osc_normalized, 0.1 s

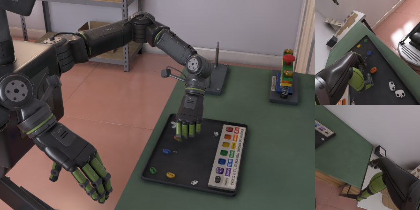R 384 -274 211, 0 0 -100, 100 0 0, 96, tips 15 -12 123, 21 106 124, 4 106 125, -13 107 122, -28 104 102. L 462 213 13, 2 -3 -100, -2 100 -3, 9, tips 18 -30 107, 18 -64 108, 6 -43 74, -9 -40 66, -21 -39 60. Base. Camera 745 -843 789, -28 81 -52, 94 33 0

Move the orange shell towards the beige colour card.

[0.000, 0.000, 0.000, 0.000, 0.000, 0.000, -1.00, 0.000, 0.000, 0.000, 0.000, 0.000, 0.000, 0.000, 0.000, 0.000, 0.000, 0.000, 0.000, 0.000, 0.000, 0.000, -0.002, -0.002, 0.000, 0.000, 0.000, 0.000, 0.82, 0.000, 0.000, 0.000, 0.000, 0.000, 0.000, 0.000, 0.000, 0.000, 0.000, 0.000, 0.000, 0.000, 0.000, 0.000, 0.000, 0.000, 0.000]
